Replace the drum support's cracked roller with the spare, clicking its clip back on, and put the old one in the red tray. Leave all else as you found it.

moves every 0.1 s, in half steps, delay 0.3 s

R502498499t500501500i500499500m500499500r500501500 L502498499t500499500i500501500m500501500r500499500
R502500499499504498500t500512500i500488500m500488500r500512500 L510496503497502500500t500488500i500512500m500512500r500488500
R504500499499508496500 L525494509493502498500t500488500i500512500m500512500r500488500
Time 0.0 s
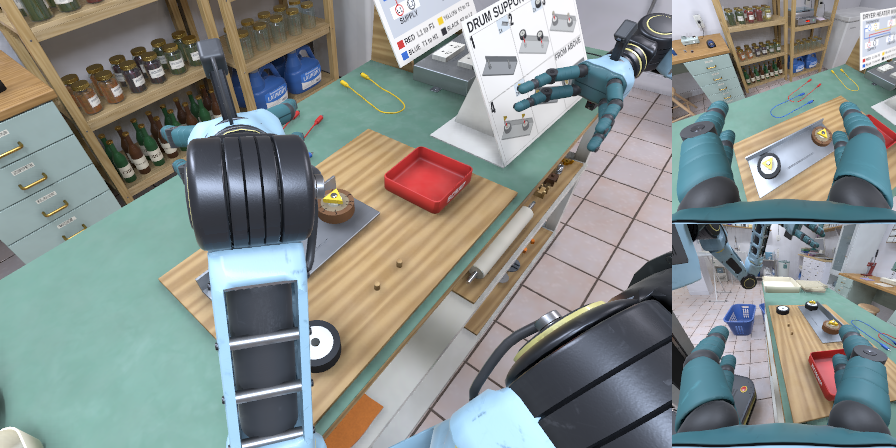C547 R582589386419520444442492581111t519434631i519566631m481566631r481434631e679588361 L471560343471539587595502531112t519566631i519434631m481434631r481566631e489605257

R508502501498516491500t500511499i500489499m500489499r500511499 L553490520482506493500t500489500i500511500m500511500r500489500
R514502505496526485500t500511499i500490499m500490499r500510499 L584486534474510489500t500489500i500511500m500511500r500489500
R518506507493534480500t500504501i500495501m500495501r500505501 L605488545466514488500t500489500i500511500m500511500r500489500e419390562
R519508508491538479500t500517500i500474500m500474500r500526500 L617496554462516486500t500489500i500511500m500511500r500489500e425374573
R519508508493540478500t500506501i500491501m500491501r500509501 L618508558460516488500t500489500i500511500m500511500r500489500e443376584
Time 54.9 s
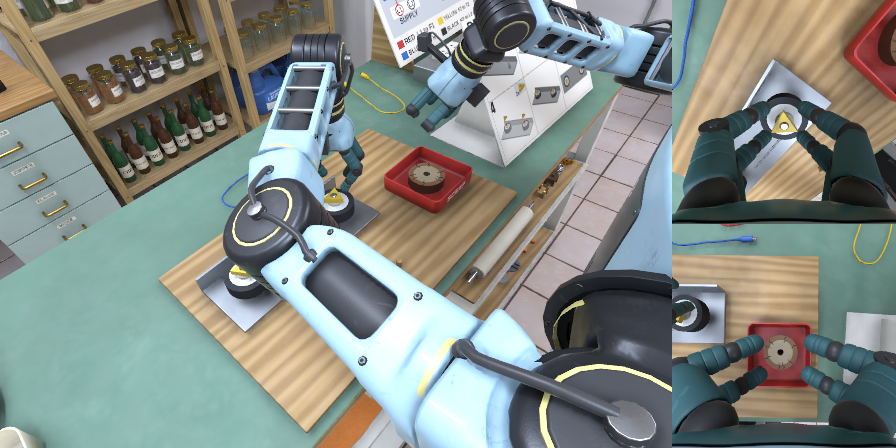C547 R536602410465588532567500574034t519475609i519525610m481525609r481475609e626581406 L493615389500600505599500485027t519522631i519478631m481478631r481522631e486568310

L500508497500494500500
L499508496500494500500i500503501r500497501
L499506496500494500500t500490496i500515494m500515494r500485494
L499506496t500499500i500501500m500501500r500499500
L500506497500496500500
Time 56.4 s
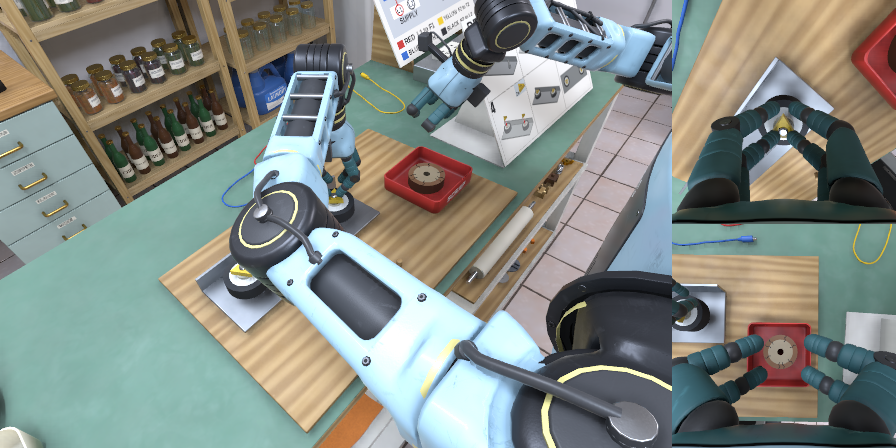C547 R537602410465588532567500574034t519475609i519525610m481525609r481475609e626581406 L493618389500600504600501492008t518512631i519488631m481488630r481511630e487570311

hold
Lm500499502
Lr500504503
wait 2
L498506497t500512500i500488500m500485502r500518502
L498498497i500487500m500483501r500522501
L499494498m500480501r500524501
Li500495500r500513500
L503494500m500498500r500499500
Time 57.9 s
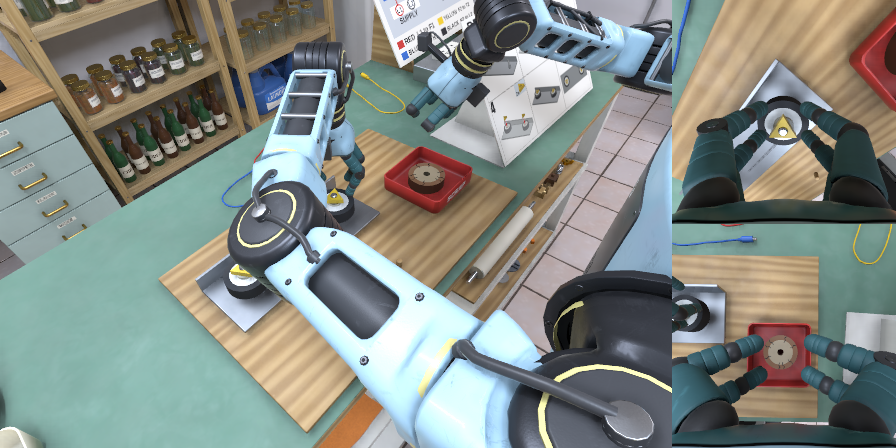C547 R537602410465588532567500574034t519475609i519525610m481525609r481475609e626581406 L493618390500600505600500492032t518524631i519476631m481473632r481528632e487569311

L500516497
L500516497
hold
hold
hold
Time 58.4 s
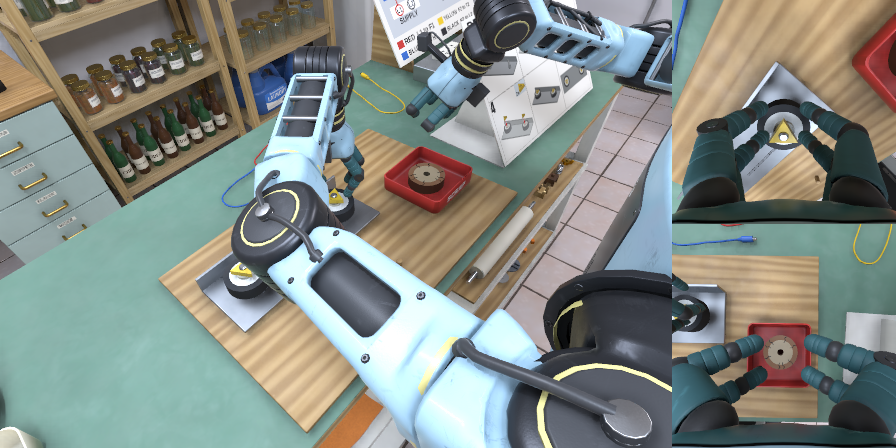C547 R536602410465588532567500574034t519475609i519525610m481525609r481475609e626581406 L493620390500600505600500492032t518524631i519476631m481475631r481525631e488570311

hold
Lt500495500i500505500m500505500r500495500
hold
Lt500495500i500505500
Lt500495500i500505500m500504500r500495500
Lt500495500i500505500m500504500
Lt500495500i500505500m500505500r500496500
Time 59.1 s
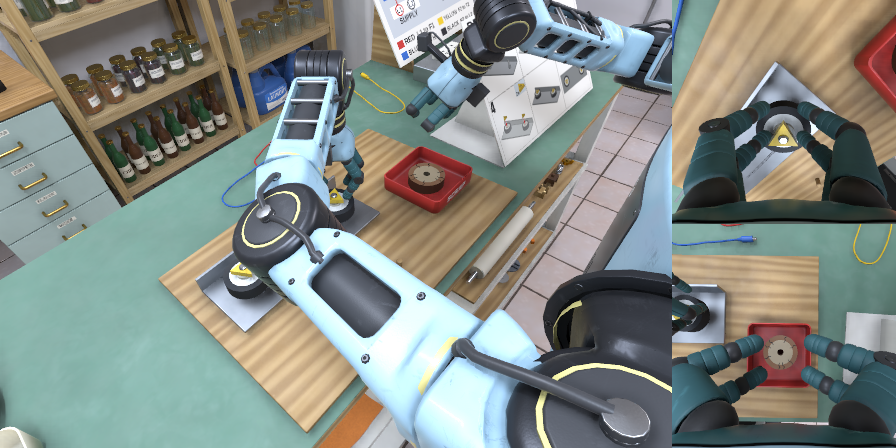C547 R536602410465588532567500574034t519475609i519525610m481525609r481475609e626581406 L493621390500600505600500492024t518520631i519479631m481479631r481521631e488570311

Lt500494500i500505500m500499500r500501500
Lt500495500i500505500m500499500r500501500
Lt500494500i500505500
Lt500494500i500505500
Lt500494500i500505500
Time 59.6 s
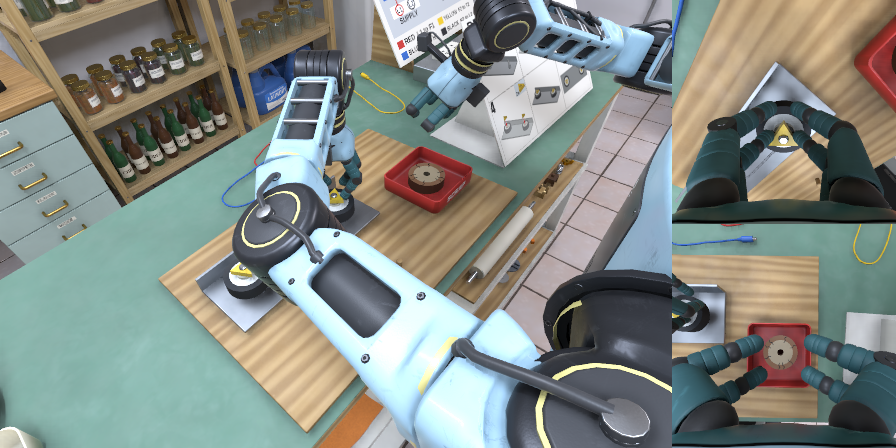C547 R536602410465588532567500574034t519475609i519525610m481525609r481475609e626581406 L493621390500600505600500492010t518512631i519486631m481480631r481519631e488570311

Li500505500
Lt500498499i500503499m500504499r500497499
Lt500494496i500510495m500512496r500488496
Lt500488493i500519489m500521492r500480492
Lt500484491i500524485m500526488r500475488
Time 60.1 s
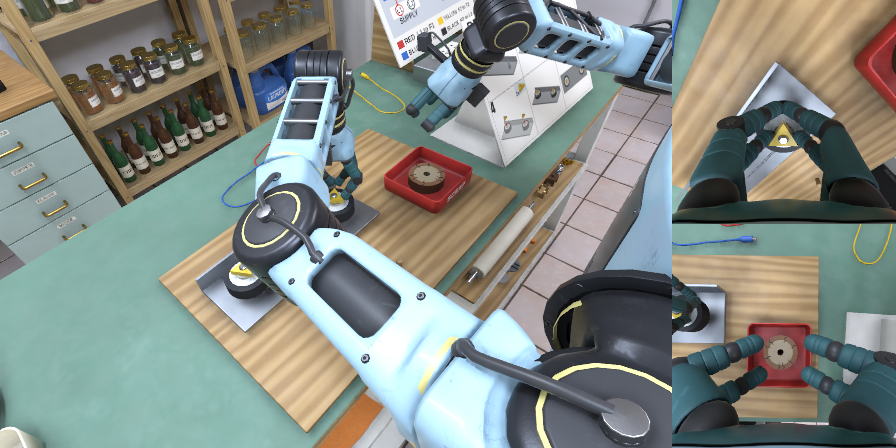C547 R536602410465588532567500574034t519475609i519525610m481525609r481475609e626581406 L493621390500600505600500492000t518505631i519492632m481481631r481519631e488570311

Li500523486
hold
L501498494r500477489
hold
hold
hold
L501496494
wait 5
L501498494t500490494i500518489m500520491r500480491
L501500494t500507500i500499498m500505498r500496498
Lt500525502i500477501m500486501r500515501
Lt500529502i500468502m500479501r500522501
Lt500526500i500472501m500478500r500523500
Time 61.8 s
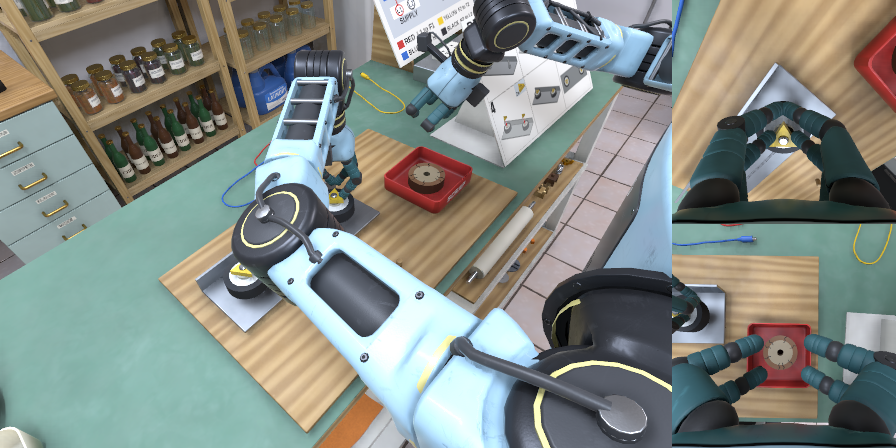C547 R536602411465588532567500574034t519475609i519525610m481525609r481475609e626581406 L493621390500600505600500492000t518504630i519494630m481483631r481516630e488571311

Lt500514499m500487500r500513500
Lm500495499r500505500
L500496497
L500482497i500499500m500501500e505498506
L499462496r500499500
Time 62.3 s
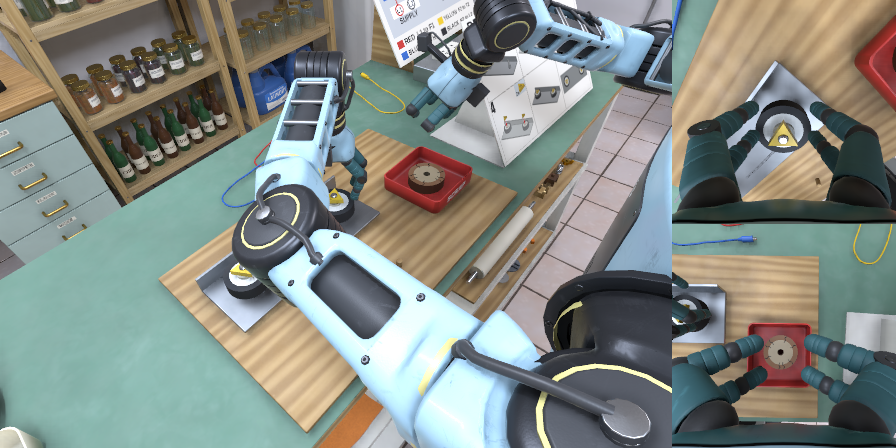C547 R536602410465588532567500574034t519475609i519525610m481525609r481475609e626581406 L493621390500600505600500492056t518536631i519464631m481462631r481538631e488571311

L499440488506498501500
L494426479511496501500
L490430457520490500500
L484442437530486500500
L480454422537482499500
